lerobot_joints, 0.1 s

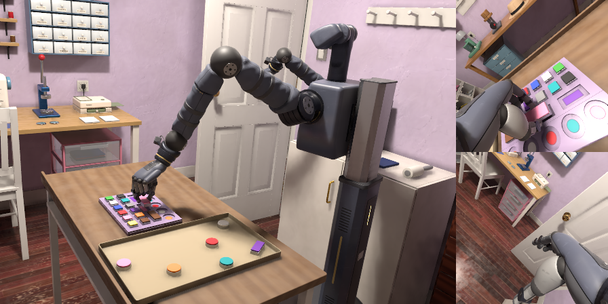R joints 84 44 -55 111 -117 102 -124, 541 -184 313, 0 0 -100, 100 0 0, 96, tips 15 -12 123, 21 106 124, 4 106 125, -13 107 122, -28 104 102. L joints -25 123 -37 104 52 -33 132, 337 661 48, 0 0 -100, -21 -98 0, 12, tips 15 -27 124, 16 -63 125, 6 -45 63, -11 -43 56, -22 -42 51. Torso joints 664. Camera -648 1389 616, 63 -72 -30, -74 -67 8
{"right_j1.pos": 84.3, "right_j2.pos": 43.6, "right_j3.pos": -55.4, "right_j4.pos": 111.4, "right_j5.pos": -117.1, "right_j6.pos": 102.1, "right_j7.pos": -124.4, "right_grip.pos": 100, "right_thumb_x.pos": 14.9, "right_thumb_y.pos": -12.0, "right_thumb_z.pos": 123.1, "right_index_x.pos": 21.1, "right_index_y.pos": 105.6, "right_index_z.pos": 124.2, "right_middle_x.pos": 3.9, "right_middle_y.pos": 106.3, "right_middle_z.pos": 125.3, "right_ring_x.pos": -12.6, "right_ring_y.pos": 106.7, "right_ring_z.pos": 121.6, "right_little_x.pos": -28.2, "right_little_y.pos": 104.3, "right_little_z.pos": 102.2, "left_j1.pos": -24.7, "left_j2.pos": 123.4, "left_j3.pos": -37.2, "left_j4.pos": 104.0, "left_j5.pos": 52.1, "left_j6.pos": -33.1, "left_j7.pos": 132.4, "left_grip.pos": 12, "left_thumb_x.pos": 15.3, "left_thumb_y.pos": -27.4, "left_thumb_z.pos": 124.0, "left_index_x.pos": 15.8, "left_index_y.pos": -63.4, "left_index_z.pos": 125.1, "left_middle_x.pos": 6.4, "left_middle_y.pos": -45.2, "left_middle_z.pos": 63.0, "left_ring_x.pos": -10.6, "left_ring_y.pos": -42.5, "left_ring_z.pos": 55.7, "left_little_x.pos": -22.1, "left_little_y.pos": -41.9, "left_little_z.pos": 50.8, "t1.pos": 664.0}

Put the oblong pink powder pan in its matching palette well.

{"right_j1.pos": 84.3, "right_j2.pos": 43.6, "right_j3.pos": -55.4, "right_j4.pos": 111.4, "right_j5.pos": -117.1, "right_j6.pos": 102.0, "right_j7.pos": -124.4, "right_grip.pos": 100, "right_thumb_x.pos": 14.9, "right_thumb_y.pos": -12.0, "right_thumb_z.pos": 123.1, "right_index_x.pos": 21.1, "right_index_y.pos": 105.6, "right_index_z.pos": 124.3, "right_middle_x.pos": 3.9, "right_middle_y.pos": 106.3, "right_middle_z.pos": 125.3, "right_ring_x.pos": -12.6, "right_ring_y.pos": 106.7, "right_ring_z.pos": 121.6, "right_little_x.pos": -28.2, "right_little_y.pos": 104.3, "right_little_z.pos": 102.2, "left_j1.pos": -25.0, "left_j2.pos": 123.1, "left_j3.pos": -36.9, "left_j4.pos": 103.9, "left_j5.pos": 52.2, "left_j6.pos": -33.4, "left_j7.pos": 132.4, "left_grip.pos": 0, "left_thumb_x.pos": 16.2, "left_thumb_y.pos": -38.7, "left_thumb_z.pos": 121.1, "left_index_x.pos": 17.1, "left_index_y.pos": -53.4, "left_index_z.pos": 122.2, "left_middle_x.pos": 6.4, "left_middle_y.pos": -45.3, "left_middle_z.pos": 63.0, "left_ring_x.pos": -10.8, "left_ring_y.pos": -42.8, "left_ring_z.pos": 55.4, "left_little_x.pos": -21.7, "left_little_y.pos": -41.8, "left_little_z.pos": 50.7, "t1.pos": 664.0}
